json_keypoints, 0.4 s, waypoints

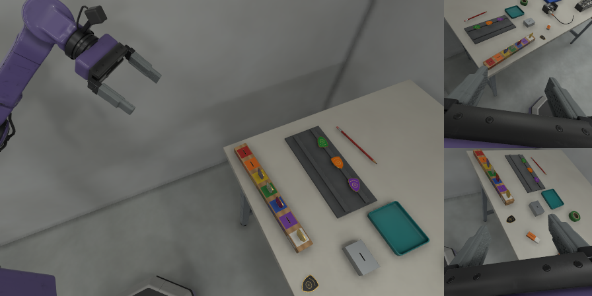R 505 -185 251, 57 57 -59, 82 -39 42, 94. L 435 394 335, 50 -60 -62, -75 -66 3, 94. Camera 442 -38 700, 19 50 -84, 90 -44 -6
{"right": {"points": [436.5, -253.3, 322.3, 458.6, -162.8, 227.5, 552.0, -207.7, 275.0]}, "left": {"points": [374.8, 466.6, 409.1, 392.3, 356.6, 336.7, 478.1, 431.5, 333.4]}}

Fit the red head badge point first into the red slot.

{"right": {"points": [436.5, -253.3, 308.3, 458.6, -162.8, 213.5, 552.0, -207.7, 261.0]}, "left": {"points": [374.8, 466.6, 395.1, 392.3, 356.6, 322.7, 478.1, 431.5, 319.4]}}
